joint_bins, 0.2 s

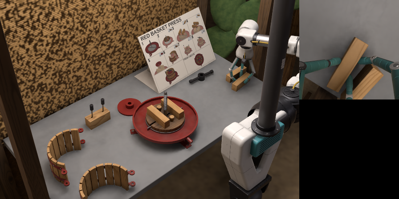R joints 89 79 -93 101 87 -83 15, 512 -538 34, 0 0 -100, 99 13 0, 40, tips 0 -26 200, 23 14 200, -22 13 200. Torso joints 314. Base. Camera -540 884 1422, 59 -47 -66, -63 -78 -1

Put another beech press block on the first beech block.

128 128 128 128 128 128 128 35 128 127 127 129 128 127 128 127 127 128 128 128 128
